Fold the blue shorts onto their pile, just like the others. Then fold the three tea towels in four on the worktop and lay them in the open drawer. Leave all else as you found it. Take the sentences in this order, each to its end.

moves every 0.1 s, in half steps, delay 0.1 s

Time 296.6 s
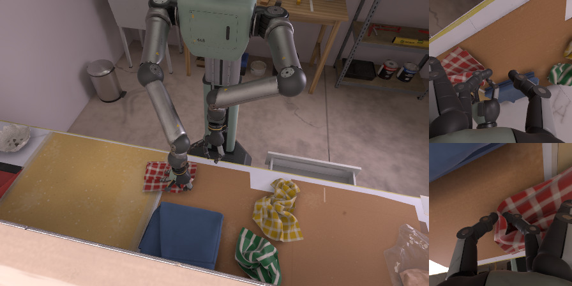C553 R467773393500600500412500548004t500488645i523601630m500510647r477603629e442662453 L499750418492593464574481436028t500524645i523399630m500478647r477398629e566645425

Rt500506499m500493499
Rt500506500m500492499
Rt500505499m500496498
Rt500511495i500500499m500482492r500498502
Rt500521489i500497502m500469482r500494505
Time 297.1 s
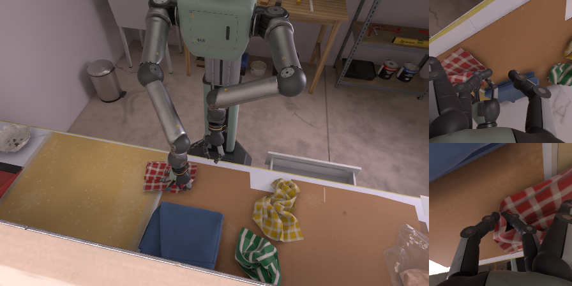C553 R467773393500600500412500548001t500490647i523601631m500508649r477603629e442662453 L499750418492593464574481436028t500524645i523399630m500478647r477398629e566645425

Rt500527484i500494505m500460473
Ri500494505r500494505
Ri500496503r500494505
Ri500496502r500493505
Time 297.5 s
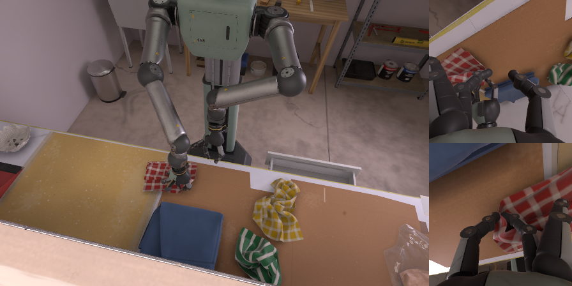C553 R467773393500600500412500548000t500491646i523593637m500508648r477596634e442662453 L499750418492593464574481436028t500524645i523399630m500478647r477398629e566645425

Ri500497502r500493505
Ri500496502r500493504
Ri500494503r500493504
Ri500495503r500493504
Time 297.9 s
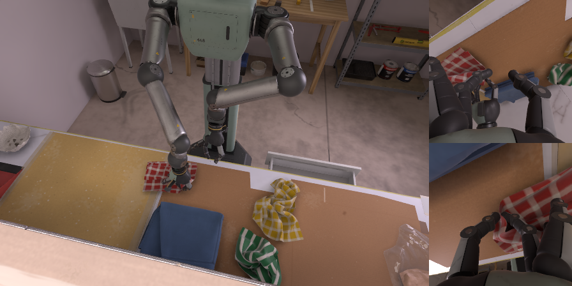C553 R467773393500600500412500548000t500491646i523588640m500508648r477588640e442662453 L499750418492593464574481436028t500524645i523399630m500478647r477398629e566645425

Ri500494503r500493504
Ri500495503
Ri500496502
Ri500497501
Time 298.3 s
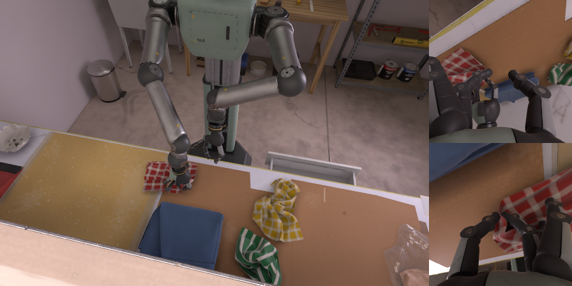C553 R467773393500600500412500548000t500491646i523580644m500508648r477580644e442662453 L499750418492593464574481436028t500524645i523399630m500478647r477398629e566645425

Rr500499500
Ri500498500
Rr500499500
Rr500498501
hold
Ri500500501
hold
R499496504500498500500
R502494501499496498500i500499500
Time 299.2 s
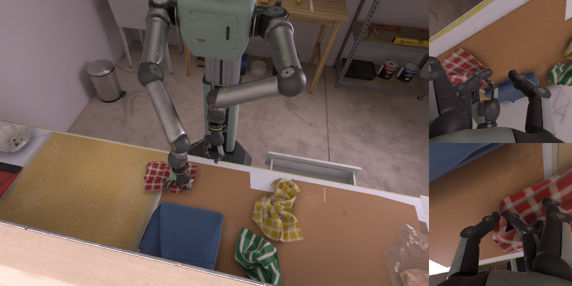C553 R467773393500600500412500548000t500491646i523578645m500508648r477578645e442662453 L499750418492593464574481436028t500524645i523399630m500478647r477398629e566645425

R508490498501494496500
R512484492502492493500
R516480489502488491500
R518478491503484489500
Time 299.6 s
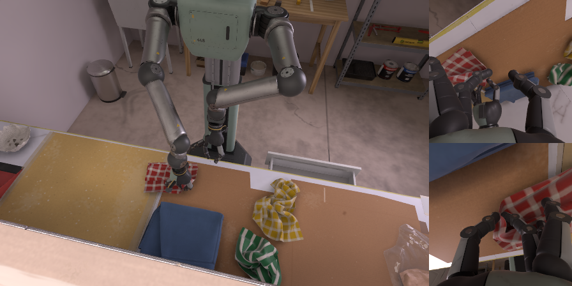C553 R469771391504600501410503543000t500491646i523577645m500508648r477577645e444661453 L499750418492593464574481436028t500524645i523399630m500478647r477398629e566645425

R514478492503484489500
R512480492500488487500
R511482495499490484500
R507482496499490482500
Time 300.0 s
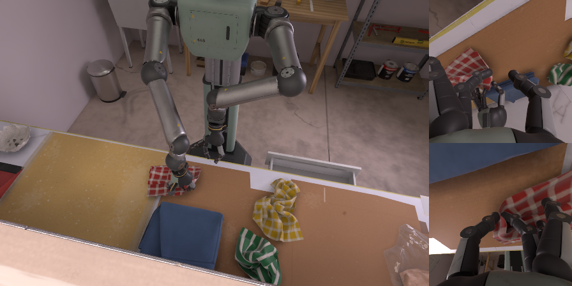C553 R472767389511599503406509534000t500491646i523577645m500508648r477577646e445660452 L499750418492593464574481436028t500524645i523399630m500478647r477398629e566645425

R505480496499490482500
R505480496501490483500
R505482496501492483500
R506484498499492484500
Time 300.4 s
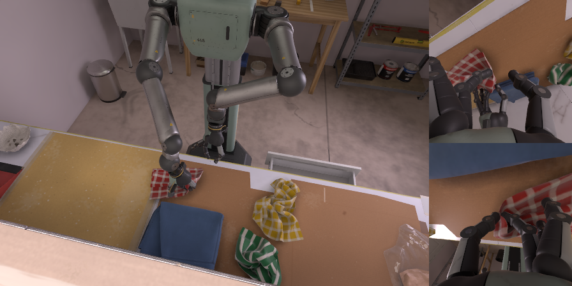C553 R474763387524597505406522527000t500491646i523577645m500508648r477577646e442659452 L499750418492593464574481436028t500524645i523399630m500478647r477398629e566645425

R502486501499492484500
R501488502499494488500
R499492502500496492500
hold
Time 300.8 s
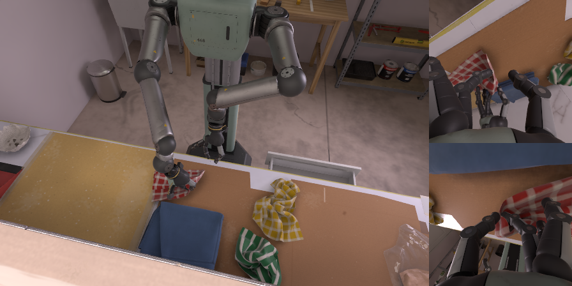C553 R475761386534594506408532521000t500491646i523577645m500508648r477577646e439659453 L499750418492593464574481436028t500524645i523399630m500478647r477398629e566645425

hold
hold
hold
hold
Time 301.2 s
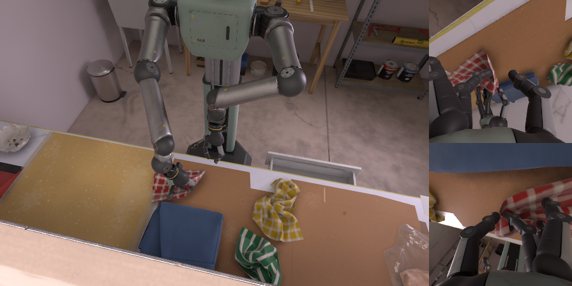C553 R475760386536593506408534520000t500491646i523577645m500508648r477577646e439659453 L499750418492593464574481436028t500524645i523399630m500478647r477398629e566645425

R500496508
hold
hold
R499498504
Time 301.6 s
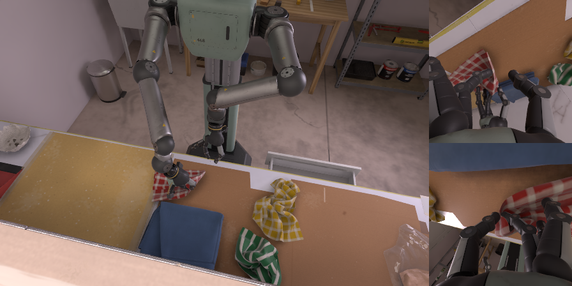C553 R475760386536593506408534520000t500491646i523577645m500508648r477577646e438659453 L499750418492593464574481436028t500524645i523399630m500478647r477398629e566645425

hold
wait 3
L498500501499494502500t500499500m500501500
L498500499500488506500t500497499i500499499m500505499r500501501
L498502499500482508500t500499500m500501500r500499500
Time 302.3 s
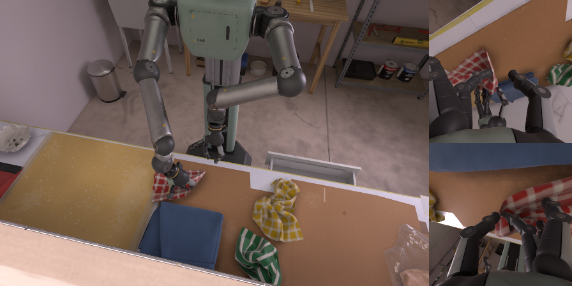C553 R475760386536593506408534520000t500491646i523577645m500508648r477577646e439659453 L499750418492593463578483439026t500523645i523399630m500479646r477398629e566646426

L497506497501476510500i500498498
L493510496501472512500
L491510496500470513500
L491512496500470513500
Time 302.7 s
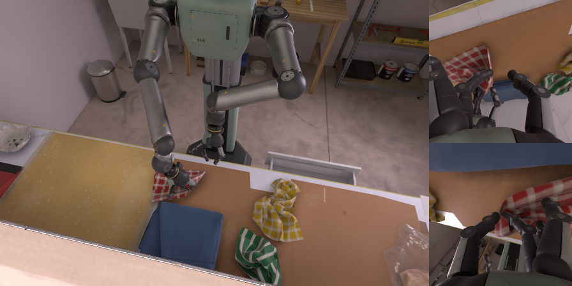C553 R475760386536593506408534520000t500491646i523577645m500508648r477577646e439659453 L498752417491592462588490454026t500523645i523399631m500479646r477398630e566649426

L491516496500470513500
L491518496500468513500
L489518499499468511500
L487520498498468507500e468522503
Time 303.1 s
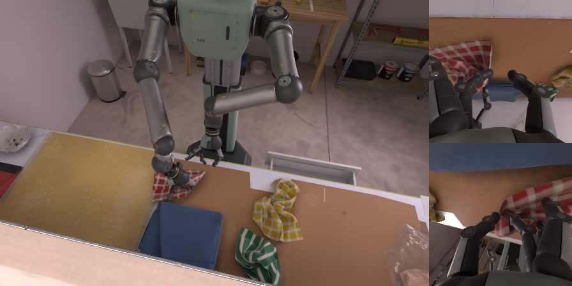C553 R475760386536593506408534520000t500491646i523577645m500508648r477577646e439659453 L496756416492592460597498476026t500523645i523399631m500479646r477399630e565654426

L484524501499468502500e455522503
L484528501498470501500
L484530501498472499500
L487524500498478499500
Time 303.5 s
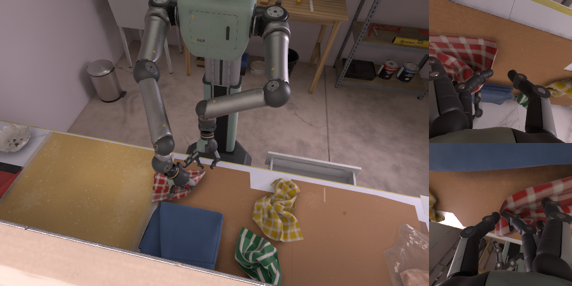C553 R475760386536593506408534520000t500491646i523577645m500508648r477577646e439659453 L493762415500591458600500500026t500523645i523399631m500479646r477399630e556660427

L490516503498484501500
hold
L501500502500498500500
hold
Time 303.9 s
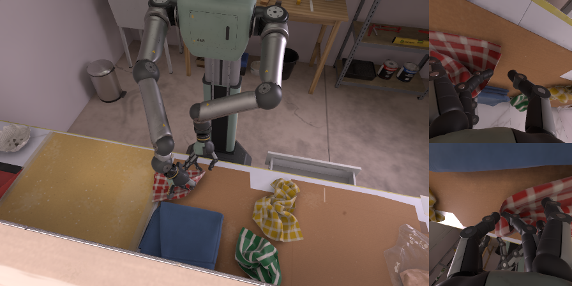C553 R475760386536593506408534520000t500491646i523577645m500508648r477577646e439659453 L491765415504591458600500510026t500523645i523399631m500479646r477399630e550664429

hold
hold
hold
L499498502
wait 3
L501500504500506500500t500503500m500497500
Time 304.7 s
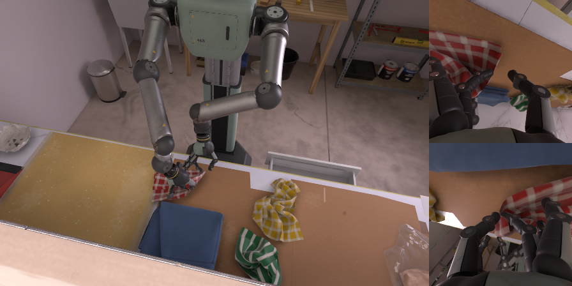C553 R475760386536593506408534520000t500491646i523577645m500508648r477577646e439659453 L491765415504591458600500510026t500523645i523399631m500479646r477399630e550664429

L501500502502512499500
L500502500502518499500
L498506499504522501500t500501500
L498510499504524501500
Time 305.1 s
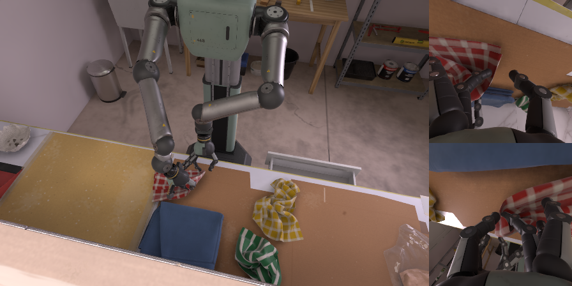C553 R475760386536593506408534520000t500491646i523577645m500508648r477577646e439659453 L490766414499591460600500497031t500525645i523399631m500476646r477399630e554663428

L498512499504526501500
L497514497504526501500
L494516495504526499500e512490497
L492522494504526499500
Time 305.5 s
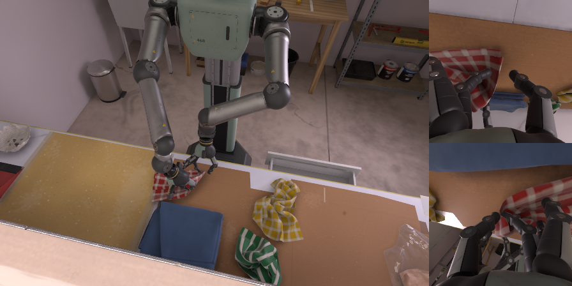C553 R475760386536593506408534520000t500491646i523577645m500508648r477577646e439659453 L490770413492593464597500477031t500525645i523399631m500476646r477399630e558662428

L490524493504524499500
L492522494504520499500
L494516495504514499500
L498508499502508499500
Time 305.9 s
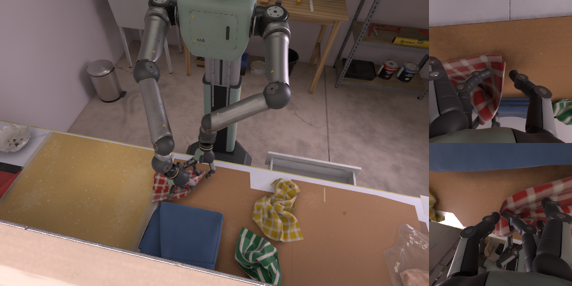C553 R475760386536593506408534520000t500491646i523577645m500508648r477577646e439659453 L488775412488594467593500464031t500525645i523399631m500476646r477399630e558663428

hold
hold
Lt500498500i500498498m500501500r500499499
Lt500495500m500504500
hold
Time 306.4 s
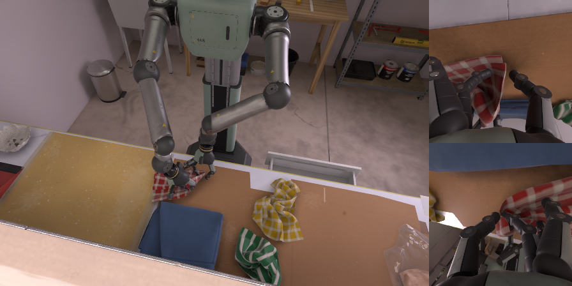C553 R475760386536593506408534520000t500491646i523577645m500508648r477577646e439659453 L487775412487594468592500461030t500524645i523399631m500477646r477399631e558663428

Lt500495500i500498498m500504500
Lt500495500m500504500r500498498
Lt500495500m500504500
Lt500495500m500504500
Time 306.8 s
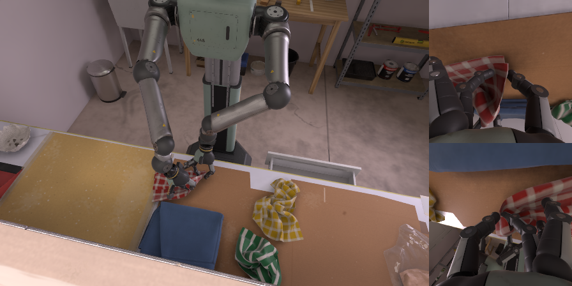C553 R475760386536593506408534520000t500491646i523577645m500508648r477577646e439659453 L487775412487594468592500461020t500519645i523400631m500481646r477399631e558663428

Lt500495500m500505500
Lt500495500m500505500
Lt500495500m500505500
Lt500495500m500505500
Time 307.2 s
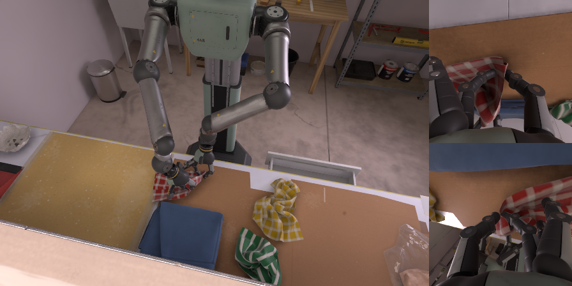C553 R475760386536593506408534520000t500491646i523577645m500508648r477577646e439659453 L487775412487594468592500461011t500514645i523400632m500485647r477400631e558663428

Lt500495500m500506500
Lt500495500m500506500
Lt500494500m500505499
Lt500493499m500503498
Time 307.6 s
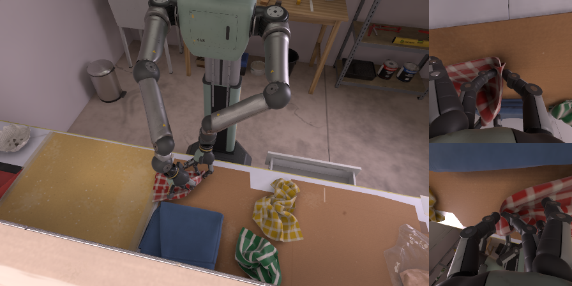C553 R475760386536593506408534520000t500491646i523577645m500508648r477577646e439659453 L487775412487594468592500461007t500511646i523400632m500487648r477400631e558663428

Lt500493497m500512495r500498498
Lt500485492i500501500m500526488r500501500
Lt500478487i500503503m500537479r500504503
Lt500477486i500506505m500539476r500506504
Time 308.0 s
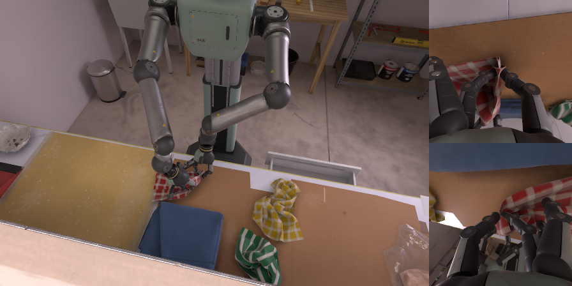C553 R475760386536593506408534520000t500491646i523577645m500508648r477577646e439659453 L487775412487594468592500461002t500507645i523402633m500488647r477402633e558663428

Li500506504r500505503
Li500506504r500503502
Li500504503
Li500507504r500499499
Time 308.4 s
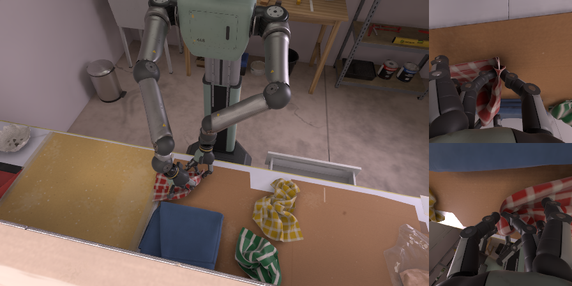C553 R475760386536593506408534520000t500491646i523577645m500508648r477577646e439659453 L487775412487594468592500461001t500507645i523409638m500488647r477413641e558663428

Li500506503
Li500503502
Li500504502
Li500505502
Li500503501
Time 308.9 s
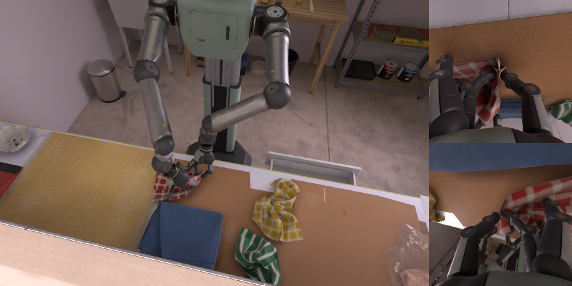C553 R475760386536593506408534520000t500491646i523577645m500508648r477577646e439659453 L487775412487594468592500461001t500507645i523414642m500488647r477416643e558663428

Li500503501
Li500504502
hold
hold
L501498502
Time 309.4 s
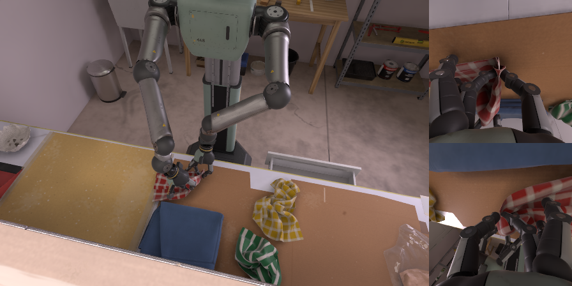C553 R475760386536593506408534520000t500491646i523577645m500508648r477577646e439659453 L487775412487594468592500461001t500507645i523421645m500488647r477416643e558663428

R499496504 L501496502
R499494504 L501494502500498500500
L499494504
R499494504 L499492504
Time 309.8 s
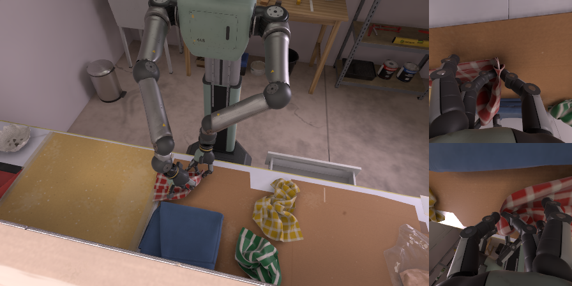C553 R475760386536593506408534520000t500491646i523577645m500508648r477577646e438658453 L487774412487594468593500462000t500507645i523423645m500489647r477416643e558663428

R499494504 L499490502
R501494504 L501490502
R501494504 L499490504
R499492504 L499488504498498501500
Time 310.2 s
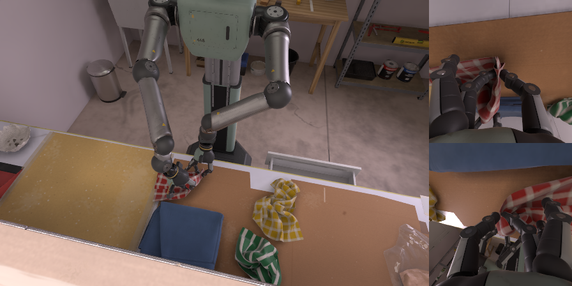C553 R475759386536593506408534520000t500491646i523577645m500508648r477577646e438658453 L487773412487594468593500462000t500506644i523423645m500489647r477416643e558662428

R499492504 L499488504
R499492504502500499500 L499488504500498500500
R501490504 L499486502
R499490504 L499484502
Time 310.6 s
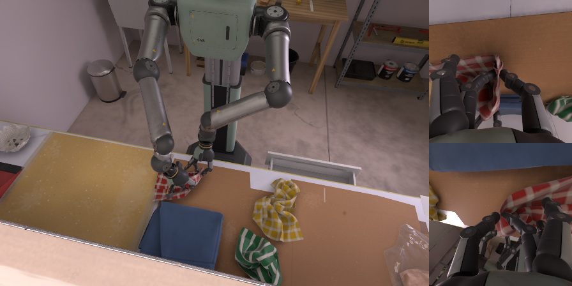C553 R475757386536593507408534521000t500491646i523577645m500508648r477577646e439657452 L487770412487594468593500464000t500506644i523423645m500489647r477416643e558661427

R499490504 L499482504500498500500
R499490504 L499482504
R499488504500502500500 L499482504498498501500
R499486504 L499482504
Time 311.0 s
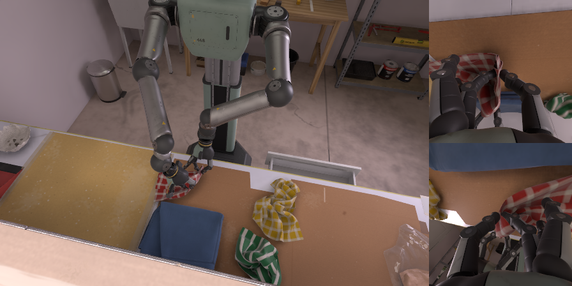C553 R475756385536593507408534521000t500491646i523577645m500508648r477577646e439656452 L487767412488594467594500465000t500506644i523423645m500489647r477416643e559659427

R499486504502500499500 L499480504500498500500
R499486504 L499478504500498500500
R501486504 L501478504498498501500e497482497
R499486504 L501476504498498501500e496486499
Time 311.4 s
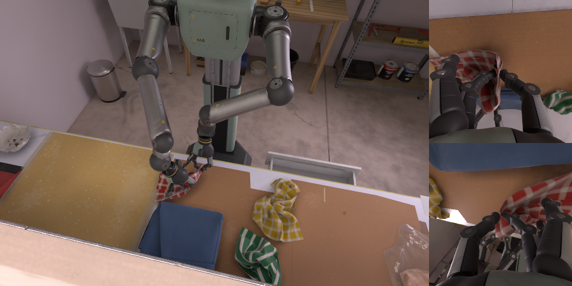C553 R475753385536593508408534522000t500491646i523577645m500508648r477577646e439655452 L487763413488593467594500466000t500506644i523423645m500489647r477416643e559657427

R500484506 L498476507500498500500e496488499
R499482504502502499500 L498476507500496500500
R499482504 L500474506
R501482504 L501474504498498501500
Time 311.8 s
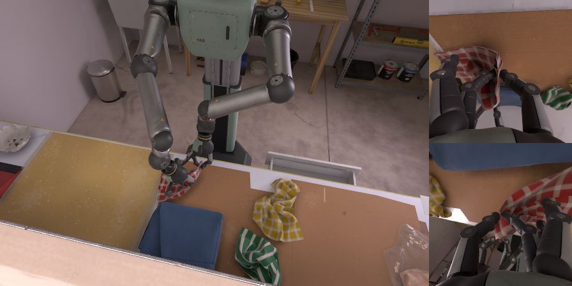C553 R475750385537593509409534523000t500491646i523577645m500508648r477577646e438652452 L487757414488593466595500468000t500506644i523423645m500489647r477416643e559653426

R499482504 L501474504
R500482506 L500472506500498500500
R500480506502500499500 L500472506500496500500
R499480504 L500474506
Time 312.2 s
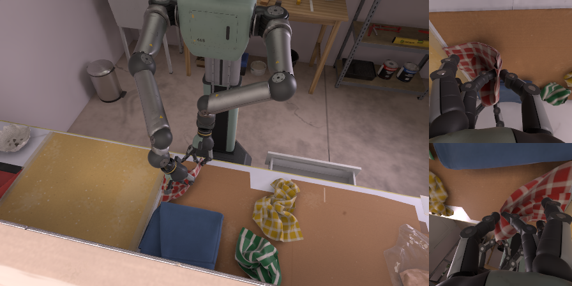C553 R475746385537593509409534523000t500491646i523577645m500508648r477577646e437650452 L487752415489593465595500470000t500506644i523423645m500489647r477416643e559650426

R499480504 L502474506498498501500
R500480506500502500500 L501472504
R500480506 L502472506
R499478504502504499500 L500470506
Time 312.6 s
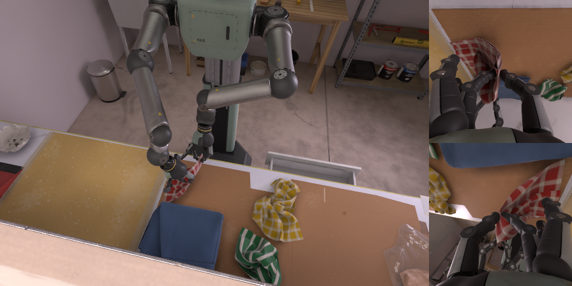C553 R475742385537593509409534524000t500491646i523577645m500508648r477577646e435647452 L487746415489593464596501471000t500506644i523423645m500489647r477416643e560647425

R499476504502504499500 L500470506500502500500
R500474506502504499500 L502468506
R500472508502506499500 L502466506500502500500
R498470507499506498500 L502464506500504500500
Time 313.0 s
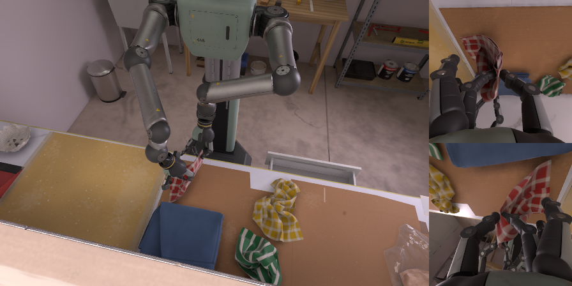C553 R475738385537592509410534527000t500491646i523577645m500508648r477577646e434645452 L487740416488593464595501470000t500506644i523423645m500489647r477416643e561644425

R498470509499504498500 L500464506e504476501
R496470509502504499500 L502464506498502501500e504472501
R498468509502506499500 L502464508500504500500e509472502
R498466509499506498500 L502462506e507464502
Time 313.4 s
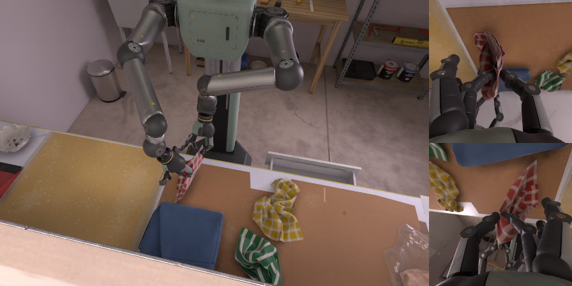C553 R474730386539592508411534531000t500491646i523577645m500508648r477577646e428640453 L487731417487593465594501467000t500506644i523423645m500489647r477416643e562637425

R499470511501504498500 L502464506500502500500e503458503
R496468509501504498500 L502464506498502501500e507460504
R497472511502504499500 L502468508500504500500e509474504
R497470511500506500500 L502466508
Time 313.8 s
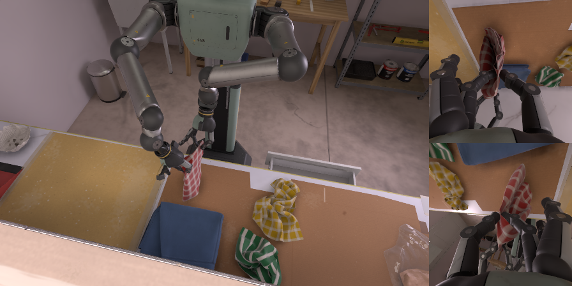C553 R474725388540591507413535534000t500491646i523577645m500508648r477577646e424637454 L488725417486592465594501465000t500506644i523423645m500489647r477416643e563630426

R498470509500506500500 L502466508501502502500
R497474511502504499500 L504470507499502502500e512478505
R497476511501504498500 L504472507498504501500e508470506
R497476511499506498500 L504474507500504500500e504470507
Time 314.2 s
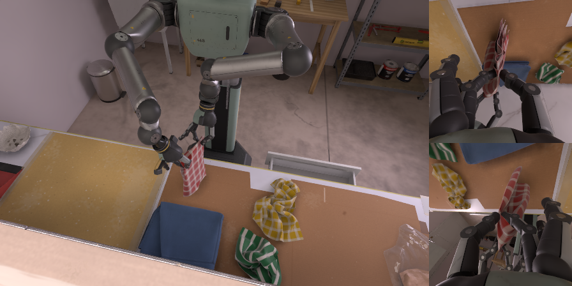C553 R473719389540591507414535538000t500491646i523577645m500508648r477577646e420634455 L488718418484592465593502463000t500506644i523423645m500489647r477416643e565625427

R497478511499506498500 L502476508e506472507
R497482511502504499500 L502480508500502500500e507482504
R499486511502504499500 L502484508500504500500e509494502
L504490505e509494502
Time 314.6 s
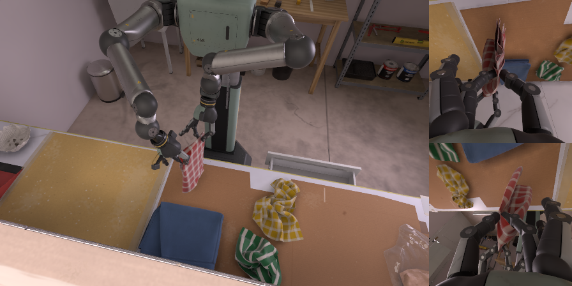C553 R473715391542591505416536541000t500491646i523577645m500508648r477577646e416632457 L489714420483592465592502461000t500506644i523423645m500489647r477416643e566619429

R499498504 Le504498501
R501498504
hold
hold
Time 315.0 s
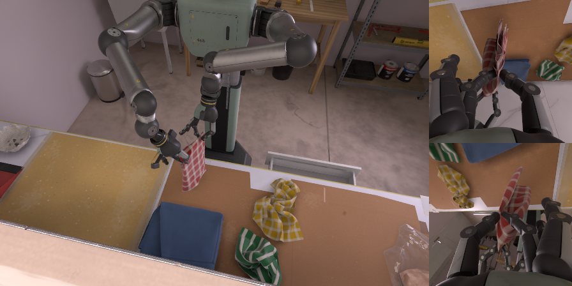C553 R473714391542591505417536542000t500491646i523577645m500508648r477577646e415631458 L489713420483592466592502460000t500506644i523423645m500489647r477416643e567618429

hold
hold
R502500501
hold
